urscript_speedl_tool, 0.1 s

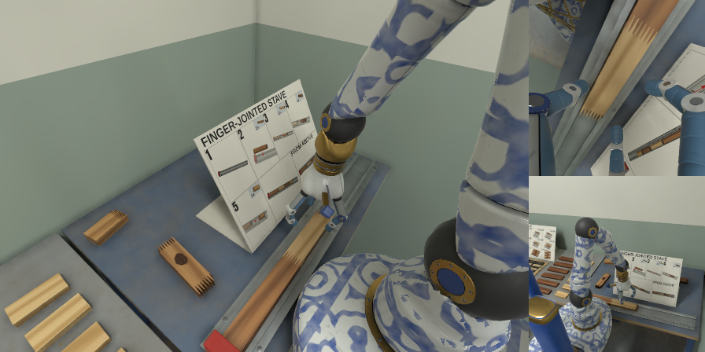R 131 468 399, -5 100 0, -81 -4 58, 77, tips 0 -46 147, 40 23 146, -40 23 146. Base. Camera 556, 3 66 75, 100 -5 0

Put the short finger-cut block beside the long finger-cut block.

speedl(in_tool([0.000, 0.000, 0.000, 0.00, 0.00, 0.00]), a=5)
rq_move(117)
set_thumb([0.000, 0.000, 0.000])
set_index([0.000, 0.000, 0.000])
set_middle([0.000, 0.000, 0.000])
set_base([0.057, -0.076, 0.00])
